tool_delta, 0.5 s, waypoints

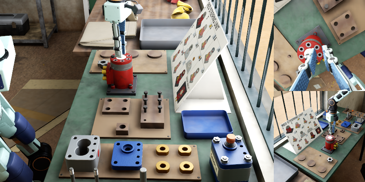R -71 534 1120, 0 100 0, -35 1 -94, 19. Base. Camera 1527, -1 53 85, 100 2 0

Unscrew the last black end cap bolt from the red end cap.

R465476520500499525500 B500500500
